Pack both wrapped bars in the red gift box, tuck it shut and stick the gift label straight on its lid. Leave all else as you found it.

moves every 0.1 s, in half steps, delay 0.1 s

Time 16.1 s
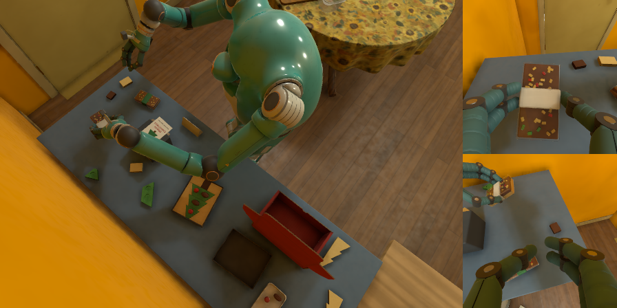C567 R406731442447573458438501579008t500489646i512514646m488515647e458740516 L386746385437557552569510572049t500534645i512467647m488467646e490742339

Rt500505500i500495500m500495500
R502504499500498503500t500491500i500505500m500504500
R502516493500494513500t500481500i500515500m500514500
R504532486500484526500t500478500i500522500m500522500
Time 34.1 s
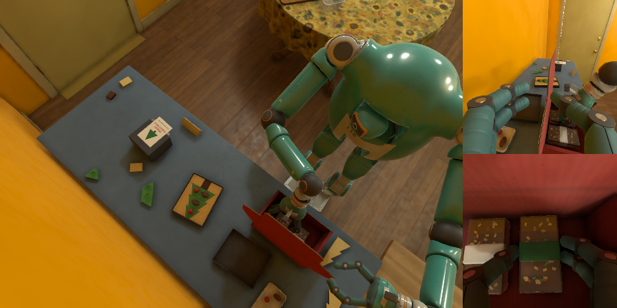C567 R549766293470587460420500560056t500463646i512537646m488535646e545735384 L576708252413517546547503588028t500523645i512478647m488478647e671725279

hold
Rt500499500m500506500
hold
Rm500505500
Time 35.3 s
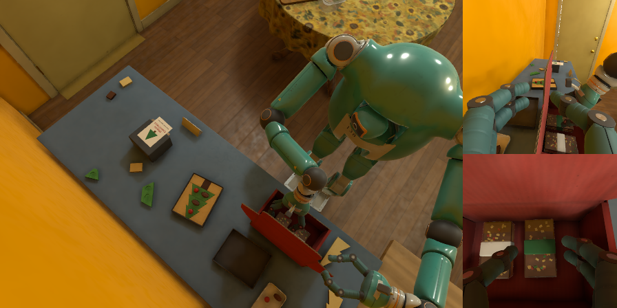C567 R550751296472586457418502557061t500461646i512538646m488540647e540730387 L570706258414517549550503587028t500523645i512478647m488478647e667725280

R431424561467438498500t500512500i500488500m500489500 L472500523t500496500i500505500m500505500
R415442570459426497500t500512500m500488500 L483502514i500505500m500505500
R411458565456430497500t500512500i500488500m500488500 L495500507t500496500i500505500m500505500
R414468555455440498500t500506500i500495500m500494500 L500500503t500496500i500505500m500505500
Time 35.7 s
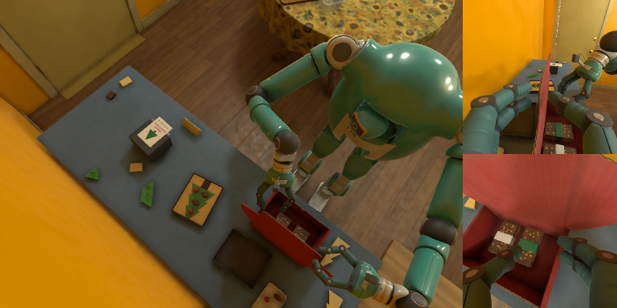C567 R538737306495574433402511519044t500470646i512530647m488532647e530730409 L565706262415517549550502586021t500520645i512482647m488482647e665725281

R417474537452448498500t500504500i500495500m500495500 L504502502492502506500t500496500i500505500m500505500
R415474513449452498500i500499500m500498500 L508504506478502518500t500496500i500505500m500505500
R417476493448458499500i500499500m500498500 L511504514464504529500t500496500i500505500m500505500
R428482479452466501500t500504499i500498499m500497499 L518508522447506543500t500496500i500505500m500505500
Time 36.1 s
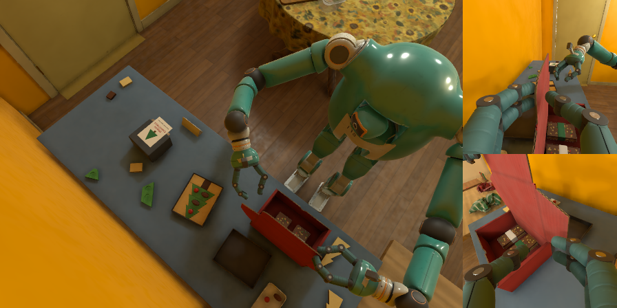C567 R518729314531544415405510471031t500476646i512523647m488525647e530734424 L566706264414515548550517585010t500515645i512487647m488488647e667729283

R450490474463476502500t500501500i500499500m500497500 L522512526432506553500t500496500i500505500m500505500
R472496482478486502500m500498500 L524518527426506558500t500496501i500500499m500505500
R491500492493496504500 L522522523426506555500t500499500i500503499m500501500
R497502497497500503500t500499500 L518528522424506555500t500495497i500509496m500503498
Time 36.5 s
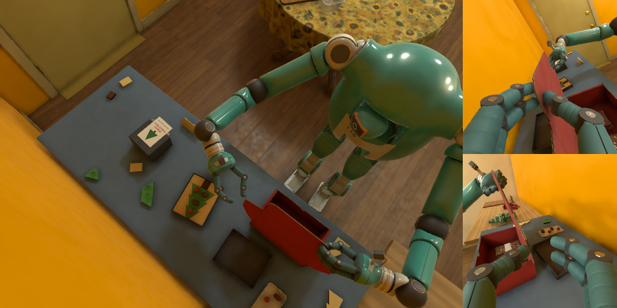C567 R509727310544524414411501455027t500478646i512523646m488522647e530733414 L571709269412504548536571560005t500512646i512486648m488493647e670740289

R500502500 L515530519424504555500t500491495i500517493m500506496
L513534515424502555500t500489494i500520492m500508496
L508538509422502553500t500491496
L504540505422500553500i500523491
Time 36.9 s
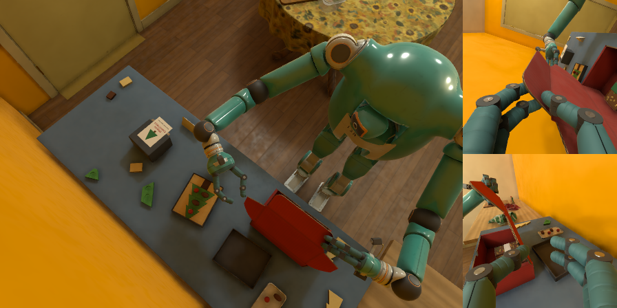C567 R509727310544524413411500455028t500477646i512522646m488522647e531734414 L574714274413495550500600509001t500509644i512483649m488497644e670747296

L501540502425498551500
L500536497430496547500i500519492m500506497
L499526496445498537500i500515494m500507497
L497516497471500518500i500513494m500508496
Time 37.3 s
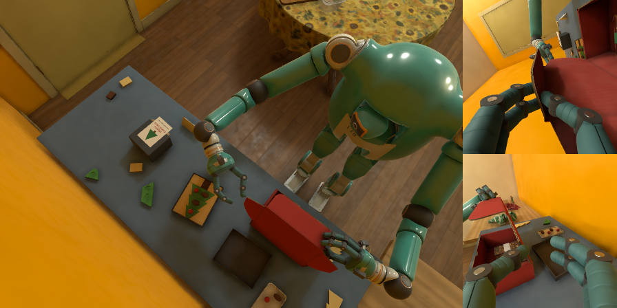C567 R509727310544524413411500455028t500477646i512522646m488522647e531734414 L575719274415491552468587463000t500509644i512489647m488496645e668750299

L497504497502500496500
L498492494534502472500
L496482493560502456500t500496498i500507497m500505498
L495474491572502446500t500499500i500501500m500501500
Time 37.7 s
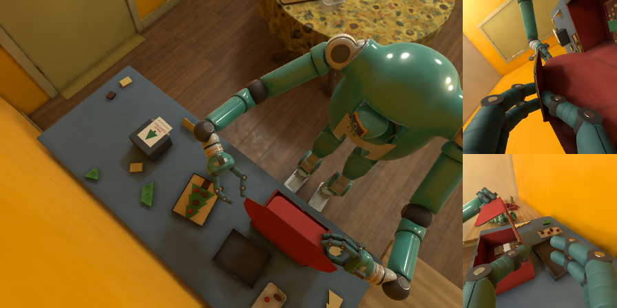C567 R509727310544524413411500455028t500477646i512522646m488522647e531734414 L574719274415492552471590467000t500509644i512491647m488496644e668749298

L494470487580502442500t500501500i500498500m500499500
L495470481578500444500t500502500i500497500m500497500
L504474471569498451500t500503500i500496500m500496500
L524482457555498460500t500506500i500493500m500491501
